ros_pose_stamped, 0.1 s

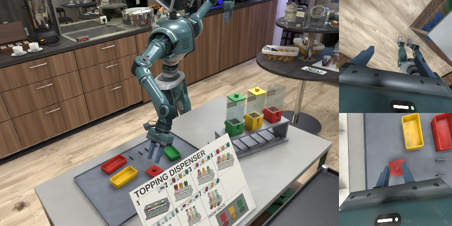R 278 -818 83, -14 -51 -85, -96 27 0, 33. L 300 291 430, 0 0 -100, 0 -100 0, 110. Base. Camera 762 -1593 831, -39 77 -50, 91 42 -6
right_pose: {position: {x: 0.2782, y: -0.8179, z: 0.0834}, orientation: {x: 0.581, y: -0.766, z: 0.166, w: 0.220}}
right_gripper: {position: 0.0328}
left_pose: {position: {x: 0.3003, y: 0.2914, z: 0.4299}, orientation: {x: 1.000, y: 0.001, z: 0.000, w: 0.000}}
left_gripper: {position: 0.1100}
base: {forward: 0.0000, left: 0.0000, turn_left: 0.000}

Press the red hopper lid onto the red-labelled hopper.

right_pose: {position: {x: 0.2777, y: -0.8191, z: 0.0723}, orientation: {x: 0.581, y: -0.765, z: 0.165, w: 0.224}}
left_pose: {position: {x: 0.3004, y: 0.2913, z: 0.4301}, orientation: {x: 1.000, y: 0.001, z: 0.000, w: 0.000}}
base: {forward: -0.0001, left: -0.0002, turn_left: 0.000}
